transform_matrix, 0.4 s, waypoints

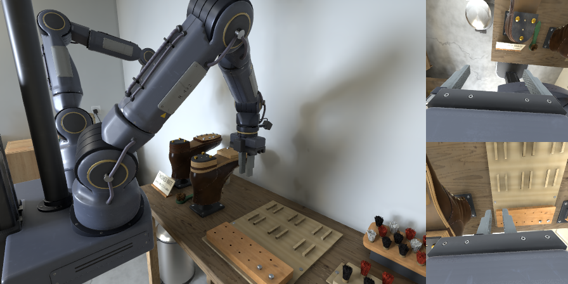R 468 -211 186, 0 0 -100, -1 -100 0, 21. L 363 258 341, 0 0 -100, 0 -100 0, 110. Base. Camera -43 -671 473, 61 75 -27, 78 -63 0
right matrix: 1.000 -0.009 -0.002 0.468 -0.009 -1.000 0.001 -0.211 -0.002 -0.001 -1.000 0.186; gripper: 0.021
left matrix: 1.000 0.000 -0.002 0.363 0.000 -1.000 -0.001 0.258 -0.002 0.001 -1.000 0.341; gripper: 0.110
base: 0.000 0.000 0.000

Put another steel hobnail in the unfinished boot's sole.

right matrix: 1.000 -0.009 -0.002 0.390 -0.009 -1.000 0.000 -0.313 -0.002 0.000 -1.000 0.114
